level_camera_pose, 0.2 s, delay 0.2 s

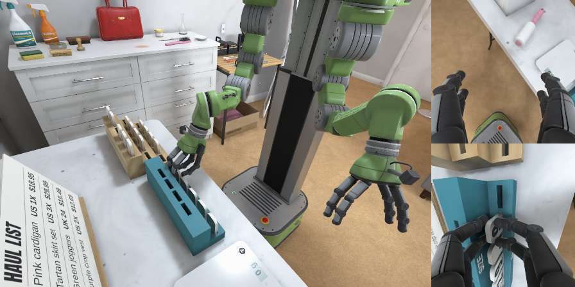R -85 552 564, -32 92 -22, 76 39 53, 10, tips 18 -33 147, 18 -7 135, -18 -8 134, -18 -30 147. L 359 424 309, -8 88 -47, -100 -8 4, 126, tips 18 74 147, 18 -74 147, -18 -74 147, -18 74 147. Base. Camera 611, 3 60 80, 100 -6 0
R479638391468592478576539553010t500500500i500500500m500500500r500500500 L590606327492588453400492504126t500500500i500500500m500500500r500500500 B500500500

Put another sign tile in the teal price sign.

R478633391468592478576539553011i500499500r500498501 L590606327492588453400493504126
